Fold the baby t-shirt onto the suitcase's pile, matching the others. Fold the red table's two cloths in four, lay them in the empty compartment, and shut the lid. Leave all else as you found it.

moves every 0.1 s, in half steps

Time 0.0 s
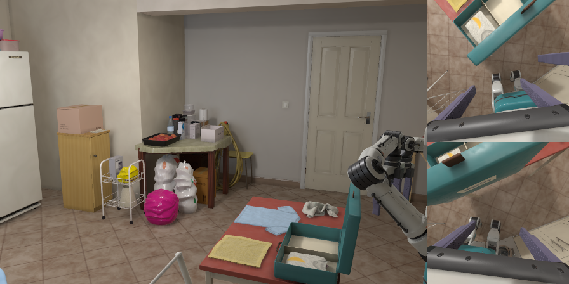C512 R695648626500600500579500562128e766592649 L660635581500600500579500562128e614581523

hold
R503478505504502502500 L493480497504498502500
R506444513508506505500 L481450493506498506500
R507422515511508507500 L476432487510496508500
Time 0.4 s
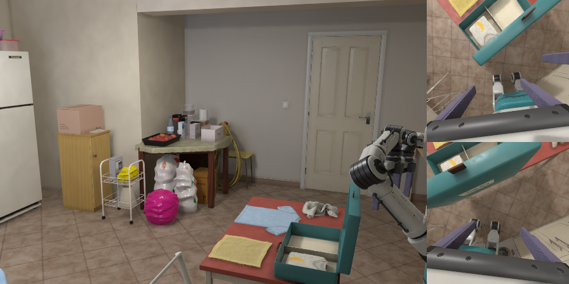C512 R696642628498600503580500560128e767591647 L658629580498600503578500563128e615580521

R508418516511510507500e515468475 L474428488511496510500
R509418518511510507500e514468473 L472428489511496510500
R510418520511508507500e509472473 L474428488510496508500
R509418518511508507500e507472473 L474428488510494508500
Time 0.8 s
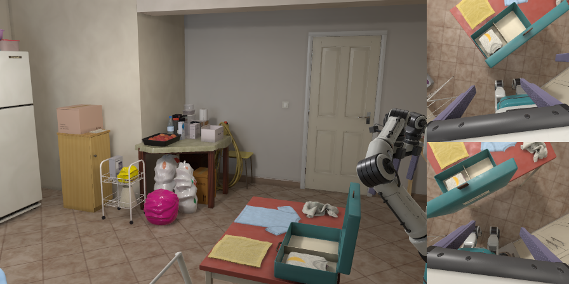C512 R698621632492599513584500554128e770584642 L652611577491599511576499565128e617577515

R508418516511510507500e509462464 L472428489509494511500
R509418518511510507500e508460460 L472430489509496511500e526476477
R510418520513508506500e503468463 L475430490511496510500e541470463
R505420527516510507500e495472465 L466430495513494513500e548470459
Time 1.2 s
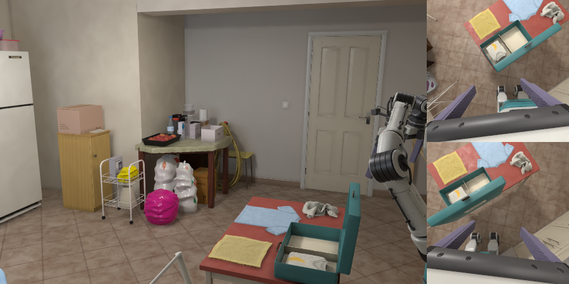C512 R700603636488597522588500548128e771577634 L646595575483597519573500568128e623572510

R502422538521516508500e493472465 L454432505517492520500e544474468
R502424546526518508500e495468456 L445434513519490524500e534480479
R501424548527518507500e493466450 L441434515519488524500e528486488
R501422548527518507500e489470451 L442432512520488525500
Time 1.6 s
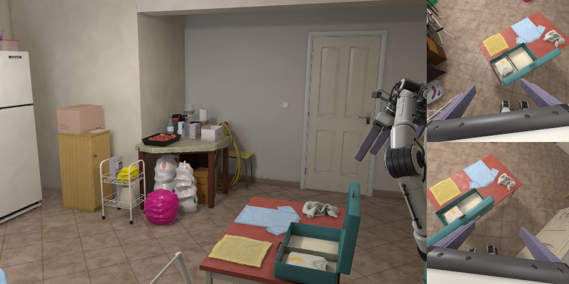C512 R700585646487590541594497535128e769570625 L633580577465589529567502574128e631567505

R503422547527518507500e483474457 L442432512520488525500
R503422547527518507500e479478461 L445432513520490525500
R503422547529518508500 L445432513520490525500
R503420547529518508500 L442432512519488524500
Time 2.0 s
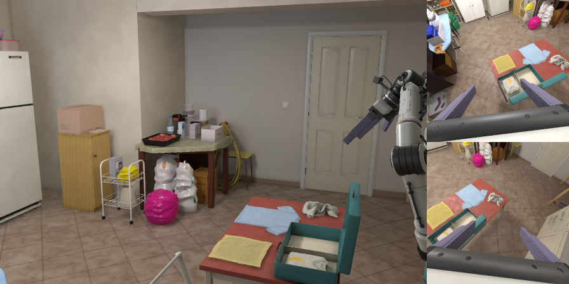C512 R701570655489581558597497523128e765565616 L623567580449578537562502579128e635566504

R502420546526518508500 L443430511519488524500
R502420546526520508500 L443430511520490525500
R505420546527520507500 L445430510520490525500
R502442534522514505500 L460448508514492519500
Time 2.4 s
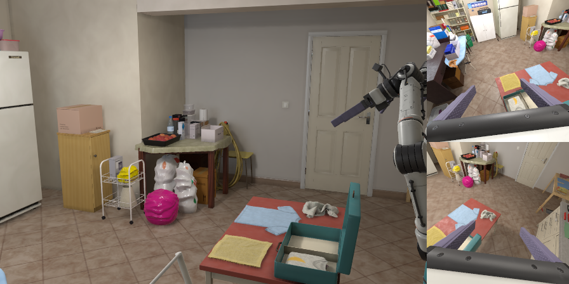C512 R702551666496566575600500506128e755563609 L609550582432560543554500584128e637565505

R500474516 L484478505
hold
L500500500
hold
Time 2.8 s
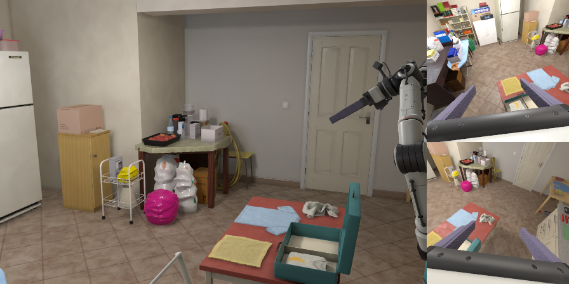C512 R702549667496564576600500505128e753563608 L608548583430557543553501585128e638564505

hold
hold
R497502499
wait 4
B500500502
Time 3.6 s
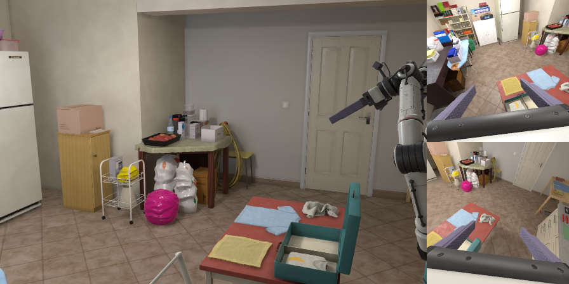C512 R702549667496564576600500505128e753563608 L608548582430557543553501585128e638564505

B500500505
B500500511
B500500517
B500500522
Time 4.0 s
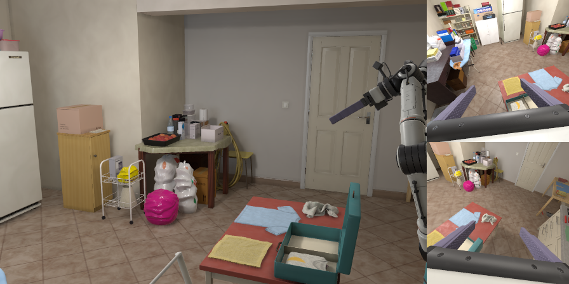C512 R697549667493564576600500508128e751563609 L607548579429557541550501586128e639564502

B500500528
B500500533
R497500499 L499500498 B500500538
B500500543
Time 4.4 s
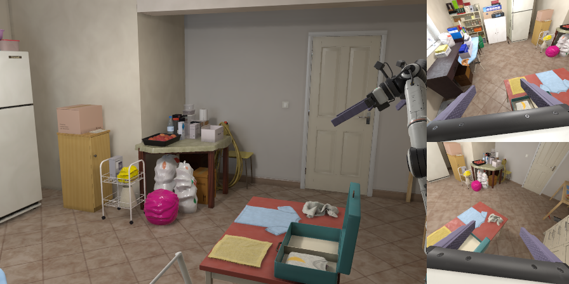C512 R685549663486564575598500518128e743563611 L603548567425557534542501591128e642565494

L499500498500498500500 B500500547
B500500552
B500500556
B500500560
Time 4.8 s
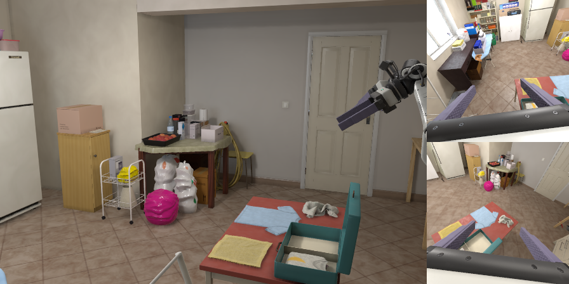C512 R668549657476564573595500531128e731563614 L600548550421557523528501596128e651564482

B500500564
L502500499 B500500568
B500500571
R499498498 B500500574
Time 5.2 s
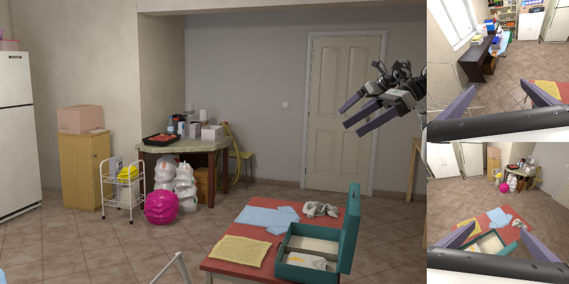C512 R642549641460564565585500552128e715563614 L600548522418557504505501600128e664564468

B500500576
B500500578
B500500580
B500500582
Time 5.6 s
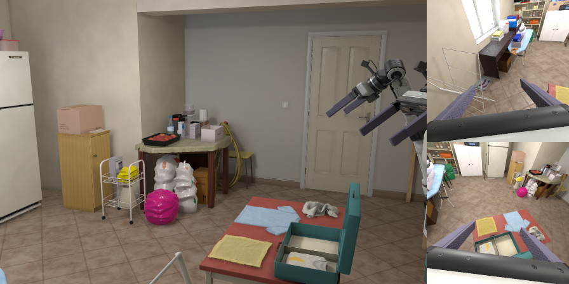C512 R619549618446564554570500571128e697563609 L608549493420557484481501598128e682564456

R500500500500498500500 B500500583
B500500584
B500500584
B500500584
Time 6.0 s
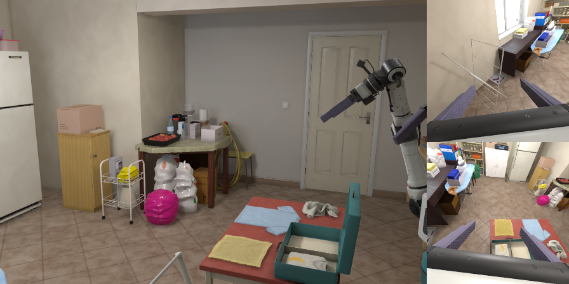C512 R602549589433565537549500587128e679563600 L623549465426557464457500590128e704564448

B500500583
L502500499 B500500583
B500500582
L500500500 B500500581
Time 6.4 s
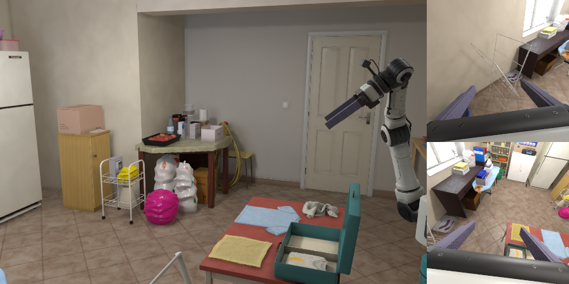C512 R592549556426564519525500597128e665563587 L645549441438557447435500576128e728564446

B500500579
B500500577
B500500574
B500500571
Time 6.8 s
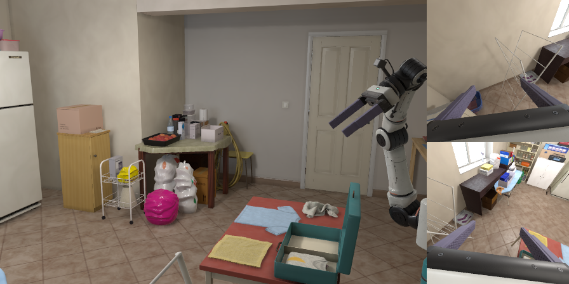C512 R592549525424564501501500600128e654563572 L670549426452557433419500558128e749564450

B500500568
B500500565
B500500561
B500500557
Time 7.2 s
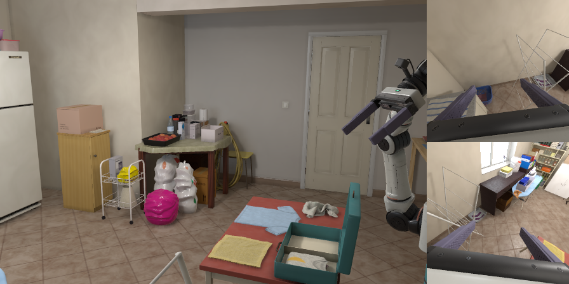C512 R597549499425564486481500598128e649563557 L694549417467557425409500541128e766564457

B500500553
R499500503 B500500549
L498500501 B500500544
B500500539
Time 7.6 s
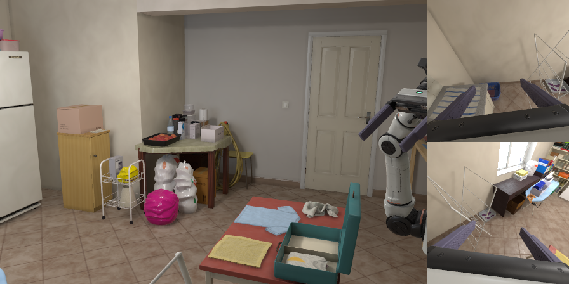C512 R604549480428564474466500594128e646563546 L712549414479557421404500526128e778564465

B500500534
B500500529
B500500524
B500500518
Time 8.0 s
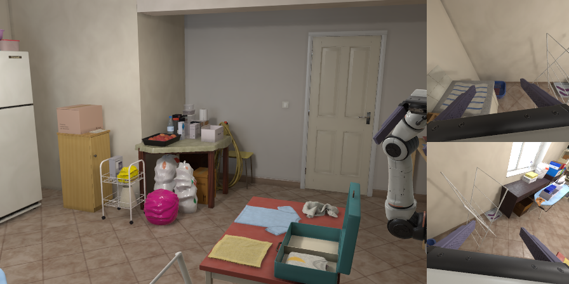C512 R610549470430564468458500591128e646563539 L723549414485557419402500518128e785564470

R498500501500502500500 L497500499 B500500512
B500500507
hold
hold
